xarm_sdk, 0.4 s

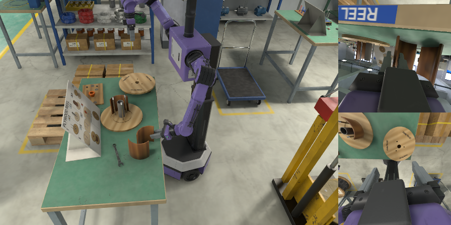R 402 -135 1297, 0 0 -100, 0 -100 0, 94. L 403 424 919, 77 -43 -46, 49 87 0, 21. Base. Camera 656 1408 1981, -25 -71 -66, -95 30 3
right.set_servo_cartesian([402.0, -135.4, 1296.8, -180.0, 0.0, 0.0])
right.set_gripper_position(850)
left.set_servo_cartesian([403.0, 424.1, 919.1, 179.4, 62.6, 150.1])
left.set_gripper_position(190)
base.move(0.0, 0.0, 0.0)

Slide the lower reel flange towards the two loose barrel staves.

right.set_servo_cartesian([402.3, -135.1, 1296.7, -180.0, 0.1, -0.1])
left.set_servo_cartesian([394.3, 429.3, 924.2, 179.6, 62.6, 150.2])
left.set_gripper_position(200)
base.move(0.1, 0.0, 0.0)
